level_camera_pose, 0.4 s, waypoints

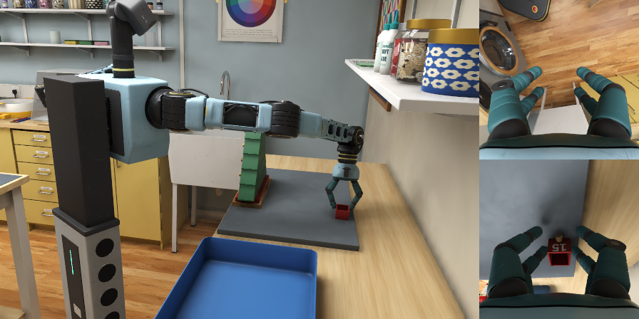R 346 496 1137, -6 97 -22, 96 0 -27, 47, tips 18 -32 131, 19 32 131, -19 26 133, -19 -25 133. L -469 336 1619, -1 100 0, -91 0 42, 50, tips 19 33 131, 19 -33 131, -19 -33 131, -19 33 131. Base. Camera 1417, 1 30 95, 100 -2 0
R586624534494597478596500473047t500500500i500500500m500500500r500500500 L383584655499600500409500542050t500500500i500500500m500500500r500500500 B500500500

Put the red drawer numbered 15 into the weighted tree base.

R586615534494597478596500473048t500499500m500486497r500513497 L383584655499600500409500542049
